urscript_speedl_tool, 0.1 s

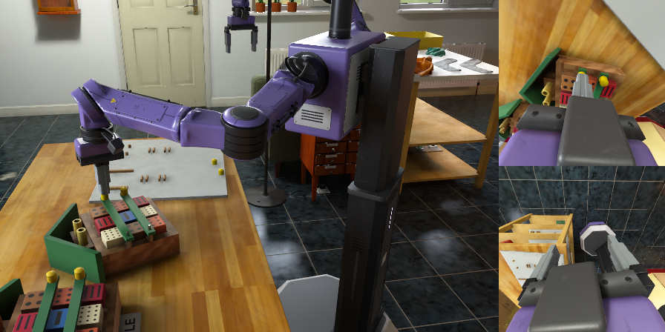R -31 318 1755, -1 100 0, 93 1 35, 94. L -337 486 924, -2 100 -1, 85 3 52, 0. Base. Camera 596, 0 42 91, 100 0 0

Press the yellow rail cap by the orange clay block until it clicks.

speedl(in_tool([0.000, 0.000, 0.000, 0.00, 0.00, 0.00]), a=5) # right
rq_move(0) # right
speedl(in_tool([0.031, 0.049, -0.119, 0.00, 0.00, 0.00]), a=5) # left
rq_move(168) # left
set_base([0.001, 0.000, -0.01])
